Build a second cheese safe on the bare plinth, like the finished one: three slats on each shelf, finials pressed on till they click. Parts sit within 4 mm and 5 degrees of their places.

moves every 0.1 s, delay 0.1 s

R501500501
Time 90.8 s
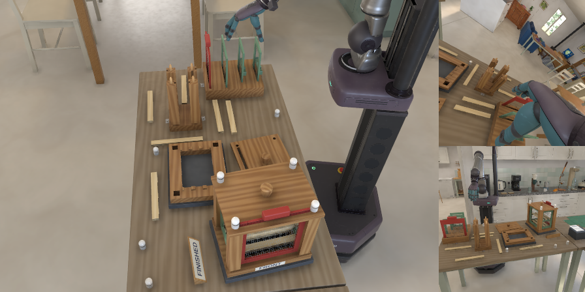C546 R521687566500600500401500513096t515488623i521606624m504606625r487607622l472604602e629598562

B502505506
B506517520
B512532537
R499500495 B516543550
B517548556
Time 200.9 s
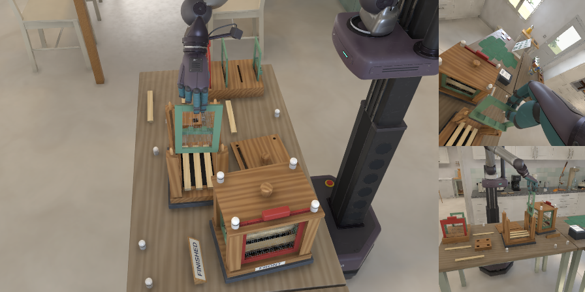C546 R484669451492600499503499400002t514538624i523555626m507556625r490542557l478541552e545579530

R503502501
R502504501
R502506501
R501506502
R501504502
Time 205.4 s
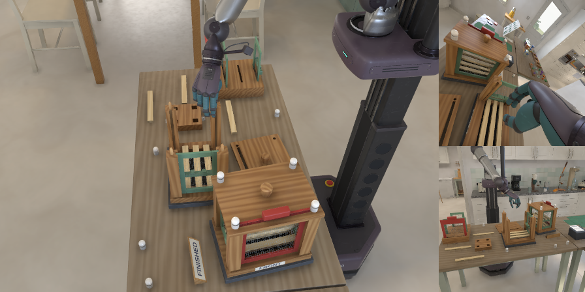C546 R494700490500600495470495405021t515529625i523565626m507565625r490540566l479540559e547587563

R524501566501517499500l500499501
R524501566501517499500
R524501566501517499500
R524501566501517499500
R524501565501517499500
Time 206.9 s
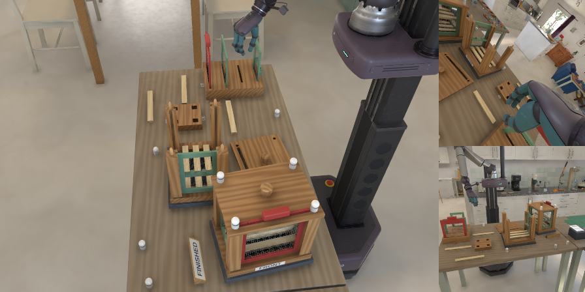C546 R525703577500600498411499454021t515529625i523565626m507565625r490540566l479539560e603582604

R524502565501518500500
R523502564501517500500
R523505564501517500500
R522511560501516500500
R519518553501514500500
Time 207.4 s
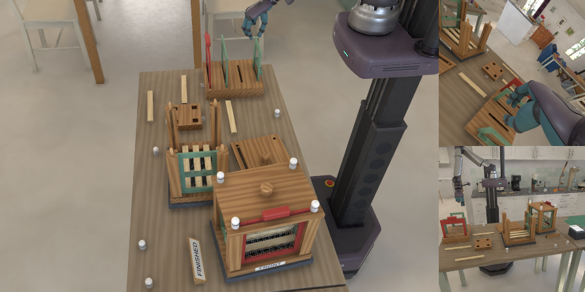C546 R535704605500600499402499479021t515529625i523565626m507565625r490540566l479539560e616584606

R514523537501510500500
R508525521500506500500
R503520508
R501513502
R501507499
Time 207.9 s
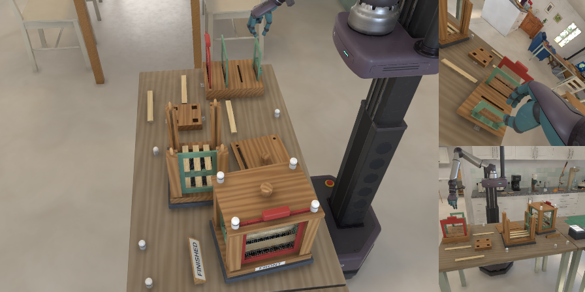C546 R540714618499600499400499491021t515529625i523565626m507565625r490540566l479539560e620593611

hold
hold
R500500499
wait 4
R500500497
hold
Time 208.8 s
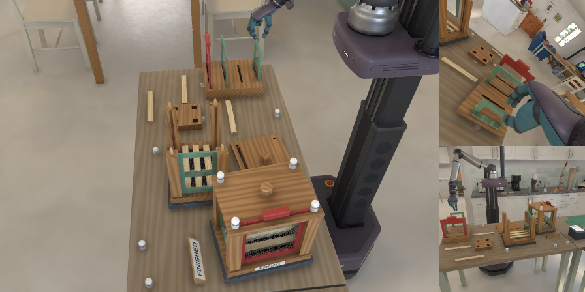C546 R540715618499600500400499491021t515529625i523565626m507565625r490540566l479539560e620594612

hold
hold
R500509497t500502500i500498500m500498500
R499518497t500505499i500497499
R499525497t500501500i500499500m499500500
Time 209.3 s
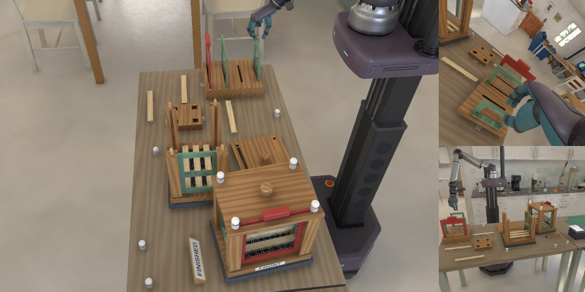C546 R540718617499600500400499491017t515531624i523563626m507563625r490540566l479539560e619596613

R500524498m499500500
R500519498501500501500
R501513498m500499500
R501507499
R501503499500500500500
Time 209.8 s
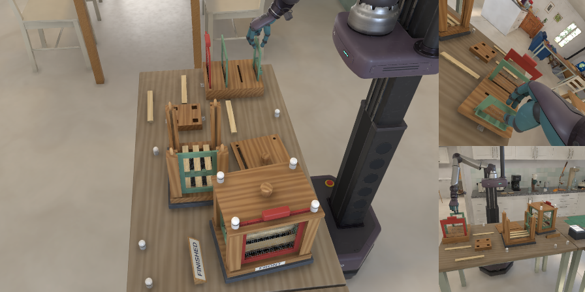C546 R540726617499600500400499491017t515531624i524563626m506563625r490540566l479539560e621605616

R500501499
hold
hold
hold
Rt500505500i500494500m500495500
hold
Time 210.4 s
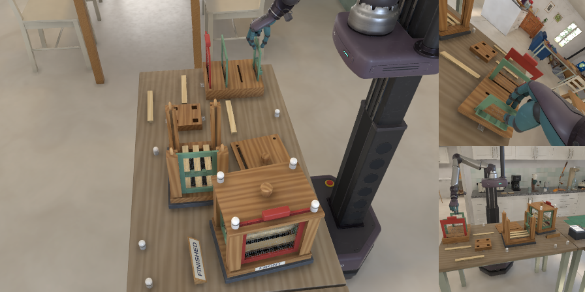C546 R540726617499600500400499491016t515531625i524562626m506562625r490540566l479539560e620605616

Rt500505500i500493500m500495500
Rt500505500i500493500m500495500
Rt500505500i500493500m500495500
Rt499500500i500498499m500495500
Rt500504498i499496498m500499499
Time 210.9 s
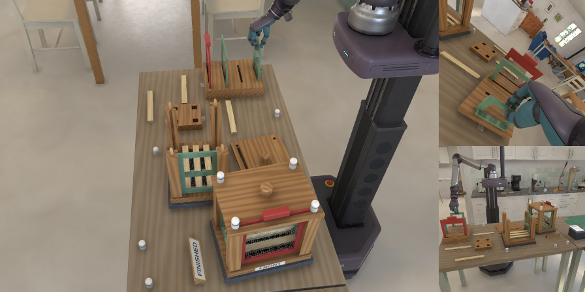C546 R540726617499600500400499491004t515536625i524555627m506555626r490540566l479539560e620605616

Rt500507498i499496498r500500498l500501498
Rr500500497l501500497
Rt501507498m500499499l501500497
R501498499r500500497l500500498
R501496499
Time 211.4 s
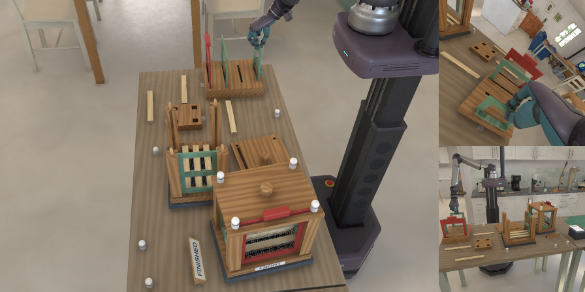C546 R540726617499600500400499491004t515535625i524553626m506555625r490540563l479539557e620605616

R501489499
R501479499r500501499l500501499
R499468496
R497460492500502500500
R492455485500505500500i500500499m500499500
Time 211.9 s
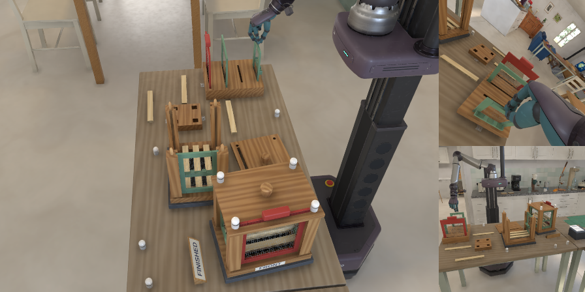C546 R539717616499600500400499492000t515539624i523549625m506554624r490541561l478540555e620596613

R487453477500509499500t500503499
R481455467500513499500
R476458458500516499500t500504499
R472463452500518499500
R471467448500520499500e464463465
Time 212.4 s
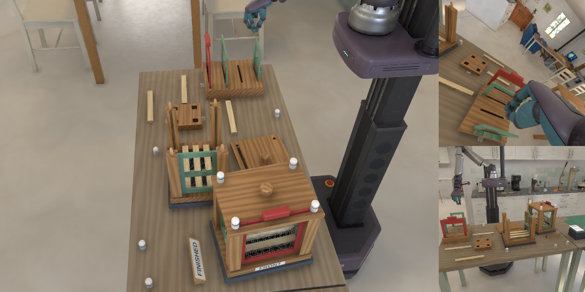C546 R531698602500600500401500511000t514539624i523548625m506553624r490541561l478540555e612576601

R470470446500521499500m500499500e460466462
R471472445500522499500e457468457
R470473445501522499500e455469450
R469473445501522499500e457473447
R469473445501522499500e462479450
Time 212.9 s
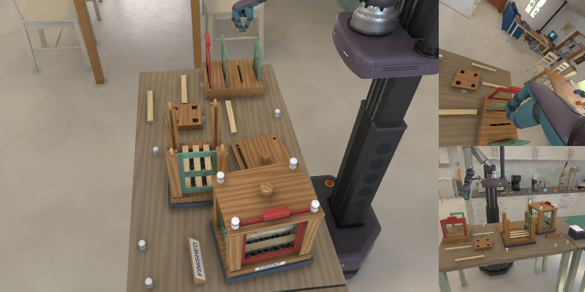C546 R517685579501600501410501543000t514539624i523548625m506552624r490541561l478540555e593562581

R469472445501521499500e467486458
R470472445500521498500e470493466
R470473446500522498500e470499472
R471473445500522498500e468504475
R471473445501522499500e465508476
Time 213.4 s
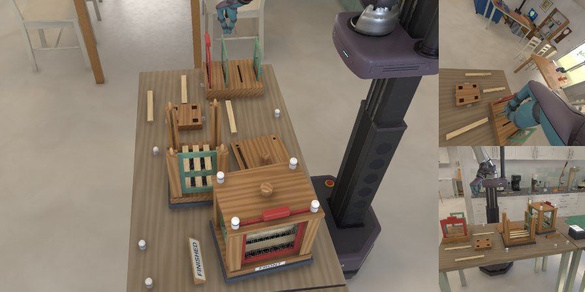C546 R502673556504600501429502570000t514539624i523548625m506552624r490541561l478540555e579559566

R470472445501522499500
R470473446501522499500
R470473446501521498500
R471473446501521498500
R471474446501521499500
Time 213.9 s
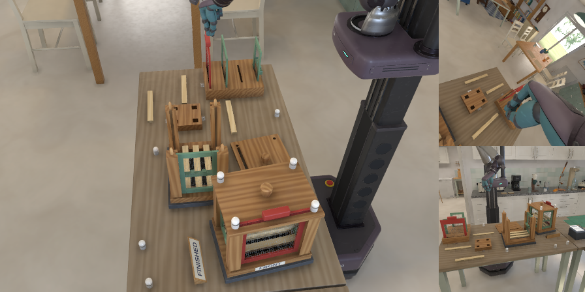C546 R488661531506600501455502589000t514539624i523548625m506552624r490541561l478540555e562565554

R471477447502522499500
R472483450502521499500
R474490454502519499500
R479498463501515499500
R485504473501511500500
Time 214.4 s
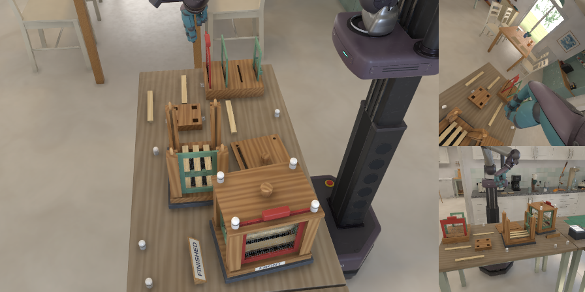C546 R476655510508600501484500599000t514539624i523548625m506552624r490541561l478540555e546578536

R491508483501507500500
R496510491500504501500
R498509497
R500507500500501500500
hold
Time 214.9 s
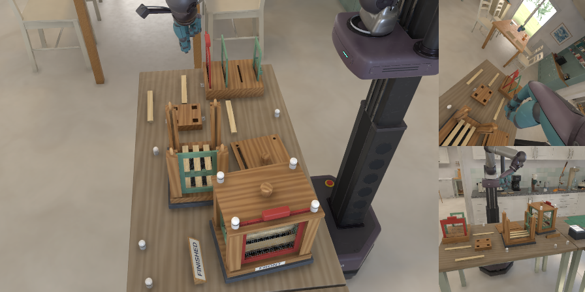C546 R473659505508600501491500600000t514539624i523548625m506552624r490541561l478540555e541584530

R501501501
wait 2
Ri501501500
R501500502
R502500504
hold
R502499504
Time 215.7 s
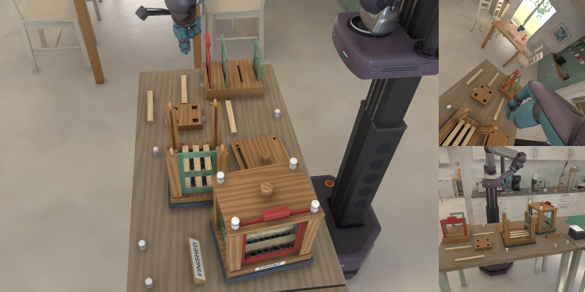C546 R473660505508600502491499600000t514539624i523548625m506552624r490541561l478540555e541585530

hold
hold
hold
R502489502i500501500
R504480506499498501500t501500500i501505501m500503501r500500501l501499501
R512479520499492501500t501495501i502510501m500508501r500500502l501499503
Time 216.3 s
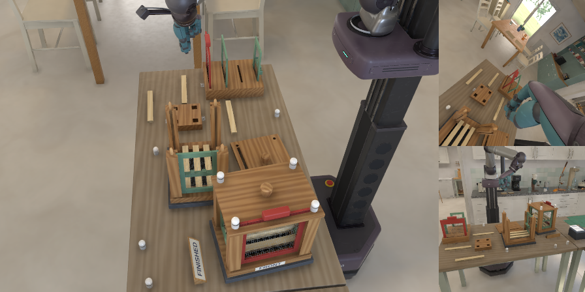C546 R473658506508600501491499600000t514539624i523548625m506552624r490541561l478540555e542583531

R522488536498486501500t501492501i501512501m500510501l500499504
R529502550498481501500i500512499r500500502l500499503
R533513556498479501500t500495500r500500502l500500502
R534521556499478501500
R534525555499478501500r500500502
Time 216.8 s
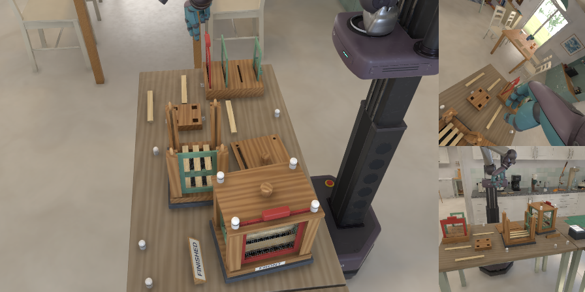C546 R483657523506600501468501595016t515531625i524562625m506562625r490541564l479539559e557568549

R534526555499478501500
R534527555498478501500r500499501
R534527556498478501500
R534527555499479501500
R534526555499479501500
